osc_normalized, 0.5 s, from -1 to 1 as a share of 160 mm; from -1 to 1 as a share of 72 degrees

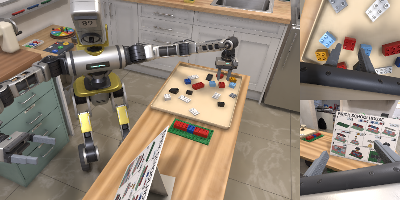R 639 -246 213, 40 91 -7, 87 -36 33, 110. L 243 666 62, 1 0 -100, -35 -94 0, 42. Base. Camera 1235 -91 818, -75 25 -61, 31 95 1

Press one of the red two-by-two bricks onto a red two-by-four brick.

[0.000, 0.000, 0.000, 0.000, 0.000, 0.000, -1.00, -0.004, 0.018, -0.083, -0.001, 0.004, 0.004, 0.24, 0.000, 0.000, 0.000]
